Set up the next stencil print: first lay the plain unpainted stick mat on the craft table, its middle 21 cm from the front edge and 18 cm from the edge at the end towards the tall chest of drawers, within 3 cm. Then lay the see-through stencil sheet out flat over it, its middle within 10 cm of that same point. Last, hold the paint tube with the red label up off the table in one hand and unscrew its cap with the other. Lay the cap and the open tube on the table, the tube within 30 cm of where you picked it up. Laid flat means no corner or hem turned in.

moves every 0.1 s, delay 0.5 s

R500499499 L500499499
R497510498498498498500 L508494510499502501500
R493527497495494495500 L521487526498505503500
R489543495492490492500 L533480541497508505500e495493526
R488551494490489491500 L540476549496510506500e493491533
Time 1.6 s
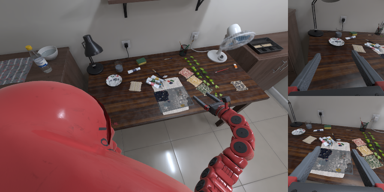C555 R584653356467536588594505533080e579647258 L412678349512526596597476494080e445663255

R491543494491491492500 L542475551496511506500e491489538
R494525496494494495500 L542476551495511506500e489488542
L541475551496511506500e490486546
L541475550496510506500e491485550
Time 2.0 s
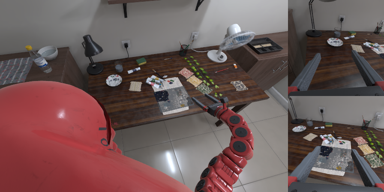C555 R582660356464541584593503538080e579647259 L418675356516529594597478491080e444662259

L542474550496510506500e493483554
L542474551495510506500e494480558
L542475550495510506500e496478561
L541475550495510506500e499475563
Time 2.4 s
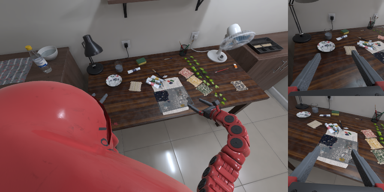C555 R579672355461550577589500545080e580648260 L433666376526536590596485478080e440658272

L541476550495511506500e502473564
L541474550496511506500e505469566
L541475550495510506500e508466566
L542476549495510506500e512464565
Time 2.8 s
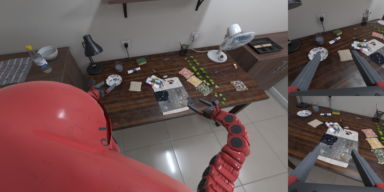C555 R579672354461550577589500545080e580647260 L445659391533542585594489469080e438652291

L541474550495510506500e515460565
L541474550495510506500
L541473549496510507500
L541474549496510507500
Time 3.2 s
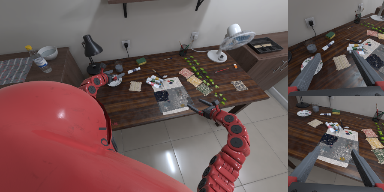C555 R579672354461550577589500545080e580648260 L459652408540549578590493458080e439643312

L539475548496509507500
L537475547496509506500
L531478538496507506500
L520485522
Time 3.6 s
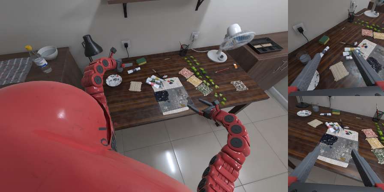C556 R579672354461550577589500545080e580648260 L475643427546557568584497446080e444629333

hold
L501497500500500501500
hold
hold
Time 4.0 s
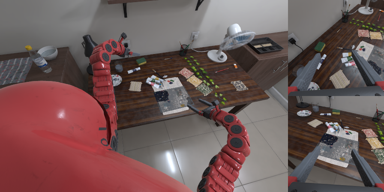C556 R579672354461550577589500545080e580648259 L487636442550562560578499437080e452610352

hold
hold
L500498498
R500499498 L500497497
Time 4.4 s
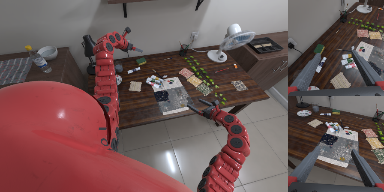C556 R579672354461550577589500545080e580648260 L488635444549563560577500437080e455605355

R500498498 L500496496
hold
R500498498
hold
hold
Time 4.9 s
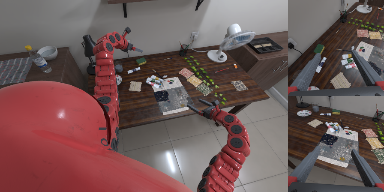C556 R579672354461550577589500545080e580648260 L488635443549563560577500437080e454605354

hold
L500499498
Re502501501 L500501498e501503501
L500503498e500505502
R500498499 L500506499e501507501
Re502505503 L499507499e501508501
Re502506503 L501509499e502510501
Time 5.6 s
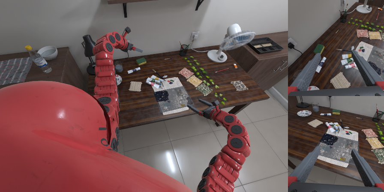C556 R579672354461550577589500545080e580648259 L488635443549563560577500437080e454606354

Re503508503 L501511498e501512501
R500498499e503509503 L500513498e501515501
R500498499e503510504 L500515498e501516501
Re503511504 L500516499e501517501
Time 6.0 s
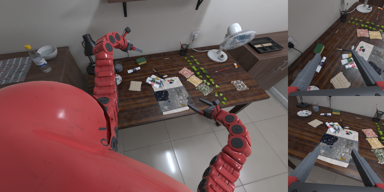C556 R579669354461550577589500545080e581646260 L488635443549563560577500437080e454605354

Re504511505 L500518499e501519501
R500499499e505512505 L500520499e501521501
Re505512506 L500521498e502522501
Re505513506 L500522498e501524501
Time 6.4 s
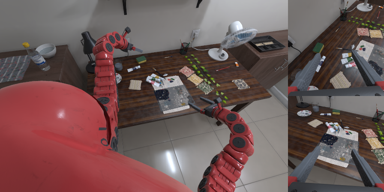C556 R579664354461550577589500545080e581644260 L488635443549563560577500437080e454605354

Re505513507 L501523499e502525501
Re506514507 L500525499e501526501
Re506514507 L501526499e502527501
Re507513508 L500527498e501528501
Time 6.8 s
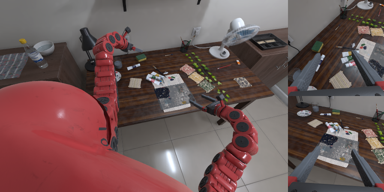C556 R579657354461550577589500545080e582642262 L488635443549563560577500437080e454606354

Re507513508 L500527498e501528501
Re507512508 L500528498e501528501
Re507512508 L500528499e502528501
Re506512509 L500528499e502528501
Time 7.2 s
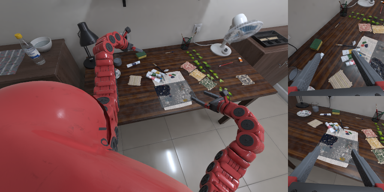C556 R579649354461550577589500545080e584638263 L488635443549563560577500437080e454606354

Re506512509 L500529499e502529501
Re507512509 L500529499e501530501
Re508511509 L501529499e501530501
Re508510509 L500528499e501529501
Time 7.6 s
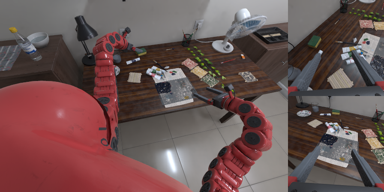C556 R579639354461550577589500545080e585633266 L488635443549563560577500437080e454606354

Re507510509 L499527499e501529501
Re507510508 L500527498e501528501
Re507509508 L501526498e501528501
Re507508508 L500526499e501527501
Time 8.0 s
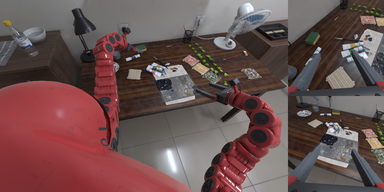C556 R579630354461550577589500545080e587627269 L488636443549563560577500437080e454606354

Re507508508 L500525499e501526501
Re507508507 L500524499e501526501
Re508508507 L500522499e501525501
Re507507507 L501521499e501524501
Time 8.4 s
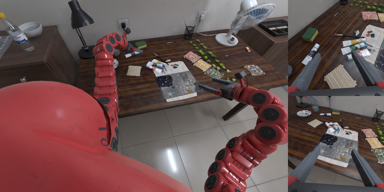C556 R579619354461550577589500545080e589620271 L488636443549563560577500437080e454605354

R500498499e506506506 L500519499e501522501
Re505505505 L500518499e501520501
R500500498e505505504 L499516498e501518500
Re504504503 L500515498e501516500
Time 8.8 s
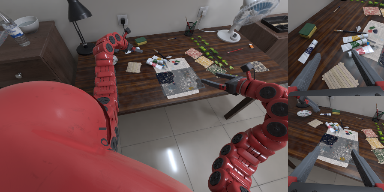C556 R579610354461550577589500545080e592613274 L488635443549563560577500437080e454605354

Re504504502 L501513499e502514500
L500511499e501511502
L500510499e501510501
L500507499e501507501
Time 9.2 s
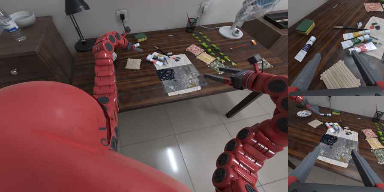C556 R579602354461550577589500545080e594607276 L488634443549563560577500437080e454605355

R500500499 L500506499e501506501
hold
hold
hold
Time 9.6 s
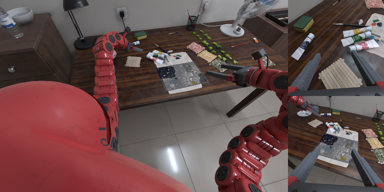C556 R579599354461550577589500545080e595605277 L488634443549563560577500437080e454605354

hold
L502519501
L503536503500501501500
L504544504
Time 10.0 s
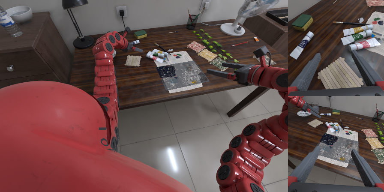C556 R579597354461550577589500545080e595603277 L488635443549563560577500437080e454606355

R500499499 L503538504500500501500
L503528502
L502520501
hold
L500505499500500501500
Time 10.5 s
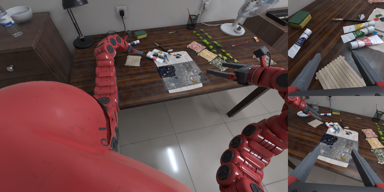C556 R579597354461550577589500545080e595604277 L489645445550564559577500436080e455609355

hold
hold
hold
L496501491498500502500
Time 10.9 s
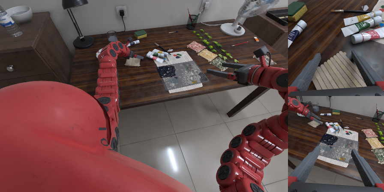C556 R579597354461550577589500545080e595604277 L489652445549564559577500436080e456612355

L492502483497501503500
L482502471494503505500
L473502462492505507500
L464502456491506508500
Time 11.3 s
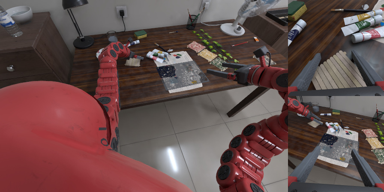C556 R579597354461550577589500545080e595604277 L489652445549564559577500436080e456611355

L461502454493506507500
L458502454494505505500
Re500500500 L457502454496505504500e467511477
L457502454496505503500e466511476
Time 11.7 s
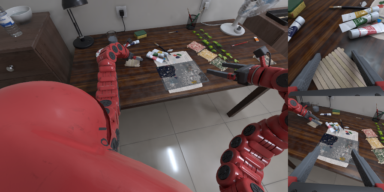C556 R579597354461550577589500546080e595604277 L485652438547569555576500435080e453614351

L455502456497504502500
L455502456498503501500
L454502456498503501500e459505469
L453502456497503502500e457499467
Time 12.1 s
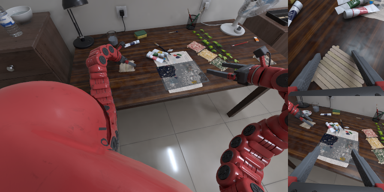C556 R579597354461550577589500546080e595604277 L473652424546574549572501431080e443618343

L454502457e457495466
L454502456498502502500e458492460
Re501500500 L456502457e462490460
L459502461498501503500e468489463
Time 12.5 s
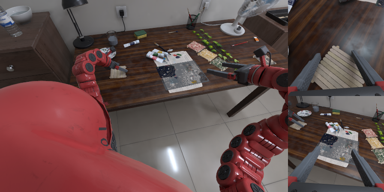C556 R579597354461550577589500545080e595603277 L459652410546575547570501429080e432622334

L466502468e476490471
Re501500501 L475501478e485492482
hold
L493501495
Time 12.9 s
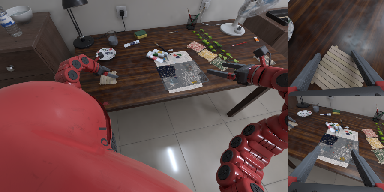C555 R579598354461550577589500546080e595604277 L443652395547576544569500427080e417620321

hold
hold
L504482501500503501500
Re499500500 L515465505500507501500e505473518
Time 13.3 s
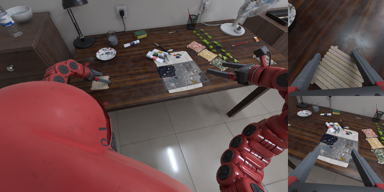C555 R579597354461550577589500545080e595603277 L437652388546578543569500427080e411617314

L536460506500510500500e512469523
L552470504500510500466e519477521
L563485501500510500500
L567492500500510500500
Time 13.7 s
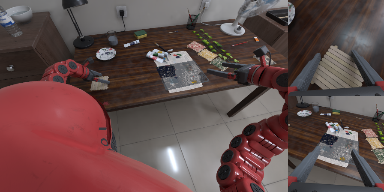C556 R579597354461550577589500545080e595603277 L437650388546578542567500426080e411617313

L569495500500510500500
R500499499 L569495500500510499500
L569495499501510499500e534499518
L568496499501510499500
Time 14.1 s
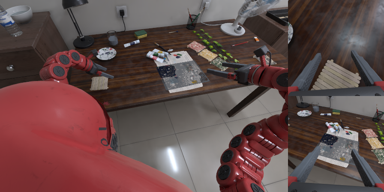C556 R579597354461550577589500545080e595603277 L451641390550578538560500420063e416608320

L568496499500510499500
L568495500500510499500
L568495500500509499500
L568496500501509500500
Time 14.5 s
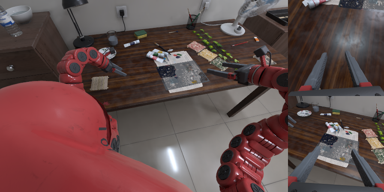C556 R579597354461550577589500545080e595603277 L476640390555578531549500413046e426609326

L568496499501509500500
L568495499501509500500
L568495499501509499500
L565495499501509499500
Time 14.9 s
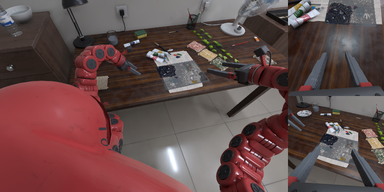C556 R579597354461550577589500545080e595603277 L499639390558577524539499408046e439608333

L546496499501507500500
L524497499
hold
hold
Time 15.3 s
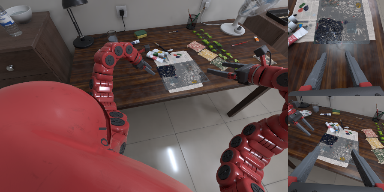C556 R579597354461550577589500545080e595603277 L519638390561577519530500405046e456608340

hold
hold
hold
hold
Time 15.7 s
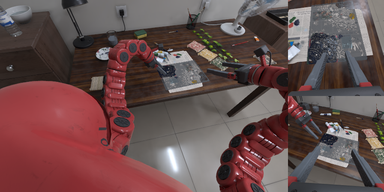C556 R579597354461550577589500545080e595603277 L530637390562577515524500403046e466607342

L499499500
hold
hold
L500499500
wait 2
L500499499
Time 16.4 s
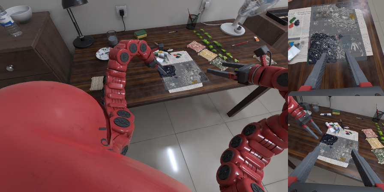C556 R579597354461550577589500545080e595603277 L530637391562577515524500403046e466607342

L500508499
L500524499
L501534499500500499500
L501534499
L500526499
L500519498
L499513499
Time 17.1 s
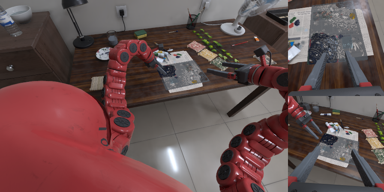C556 R579597354461550577589500545080e595603277 L530639391562577515524500403046e466609342

L500507499
hold
hold
hold
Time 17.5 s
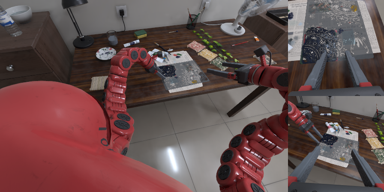C556 R579597354461550577589500545080e595603277 L531650391562577515524500403046e466615340

L499503499500500501495
R500499499
hold
L499503499499500501495
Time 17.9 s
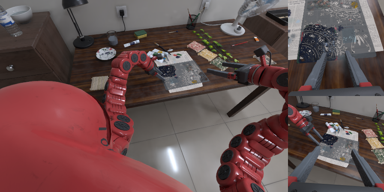C555 R579597354461550577589500545080e595603278 L531651391563576516524500403046e466616340

hold
L499503500500500501495
hold
L499503500500500501495
hold
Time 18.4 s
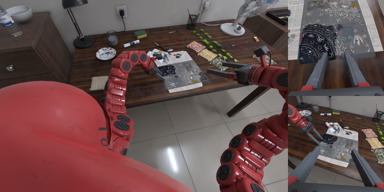C555 R579597354461550577589500545080e595603278 L531651391563576515524500403039e466616340

L499503500499500501495
hold
L499503499500500500495
hold
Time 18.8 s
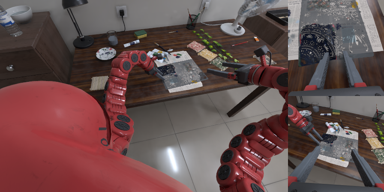C555 R579597354461550577589500545080e595603278 L531651391563576515523501403030e466616340

L499503499500499501495
hold
L499503500499499501495
hold
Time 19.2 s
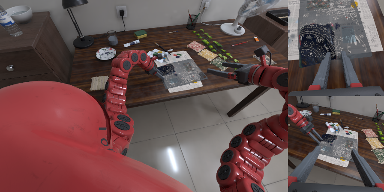C555 R579597354461550577589500545080e595603278 L531651391563577515523500403022e466616340

L499503500500500500495
hold
L499503500500500501497
hold
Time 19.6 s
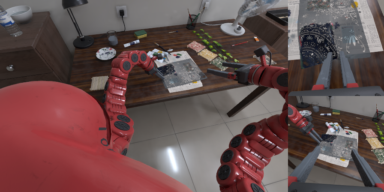C555 R579597354461550577589500545080e595603278 L531651391562577516524500403014e466616340

L499504500500500501497
hold
L499504499
L499501499499500501500
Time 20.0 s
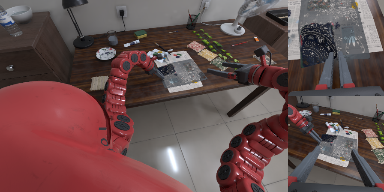C555 R579597354461550577589500545080e595603278 L531651391563576516524500403008e466616340

L499497499
L499489499
L500478499500500501497
L500467499
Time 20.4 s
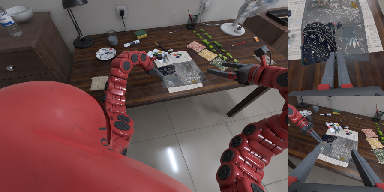C555 R579597354461550577589500545080e595603278 L531651391563576516524501403006e466616340

L500458499
L500454499
L500450499500501500505
L500450499
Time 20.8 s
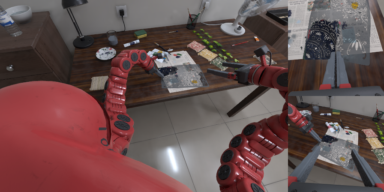C556 R579597354461550577589500545080e595603277 L531647391562577515524500403002e466614340

L500450499e506469512
L500458499e506474511
L500474499
hold
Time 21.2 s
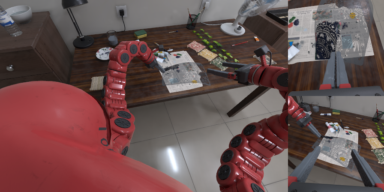C556 R579597354461550577589500545080e595603277 L531632391562577516524501403002e466605343

hold
hold
hold
hold
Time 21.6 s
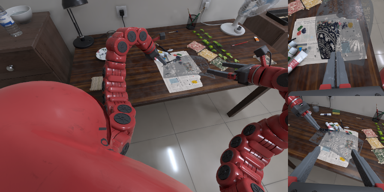C556 R579597354461550577589500545080e595603277 L531621391562577515523500403002e467596346

hold
hold
hold
hold
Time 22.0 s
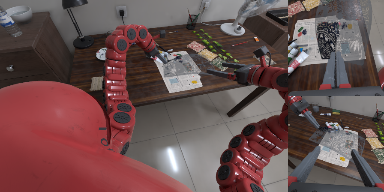C556 R579597354461550577589500545080e595603277 L531621391562577515523500403002e467596346

hold
hold
hold
hold
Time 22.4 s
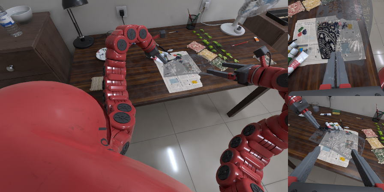C556 R579597354461550577589500545080e595603277 L531621391562577515523500403002e467596346

hold
hold
hold
hold
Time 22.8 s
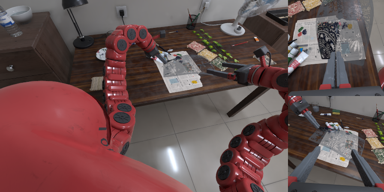C556 R579597354461550577589500545080e595603277 L531621391562577515523500403002e467596346

hold
hold
hold
hold
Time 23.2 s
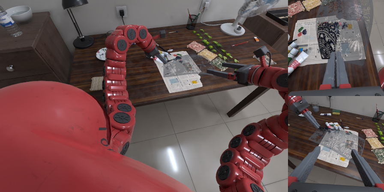C556 R579597354461550577589500545080e595603277 L531621391562577515523500403002e467596346

hold
hold
L478493493500493500490
L457487485500487500500
L439483479499483500500
